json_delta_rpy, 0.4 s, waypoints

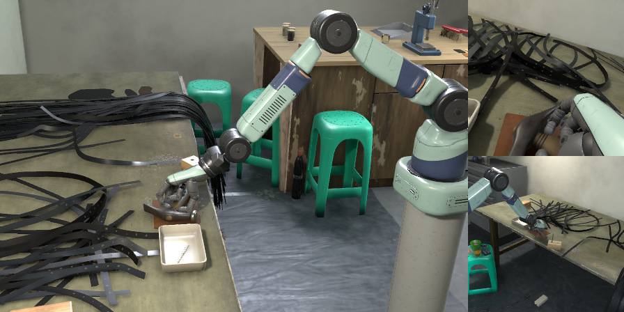R 752 -80 13, 31 26 -92, 89 -43 18, 10, tips 18 29 108, 19 63 109, 7 45 62, -10 43 56, -22 42 51. Camera 1002 1201 767, -28 -87 -41, -96 29 3

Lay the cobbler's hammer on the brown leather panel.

{"arm": {"position": {"x": -0.1, "y": -0.2, "z": 9.1}, "rotation": {"roll": 0.0, "pitch": 0.2, "yaw": 0.0}, "grip": 0.25, "thumb": {"thumb_x": -1.7, "thumb_y": -11.0, "thumb_z": -1.1}, "index": {"index_x": -2.0, "index_y": 11.7, "index_z": -0.9}, "middle": {"middle_x": 0.0, "middle_y": -1.0, "middle_z": 3.0}, "ring": {"ring_x": 0.0, "ring_y": -1.0, "ring_z": 2.0}, "little": {"little_x": 0.6, "little_y": -0.5, "little_z": 0.4}}}
